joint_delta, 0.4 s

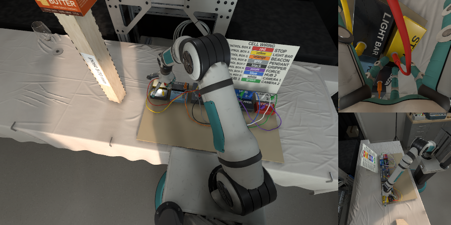R joints -31 53 84 -3 33 61, 628 330 71, 17 7 -98, 87 -48 11, 109, tips 0 -118 127, 112 -37 129, 13 18 147, -27 39 153, -20 -7 146. Torso joints 663. Base. Camera 6 200 869, 46 8 -88, 17 -99 0

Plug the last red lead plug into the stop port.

R502506473510546489512t500500500i500500500m500500500r485511500l500500500 B500500500
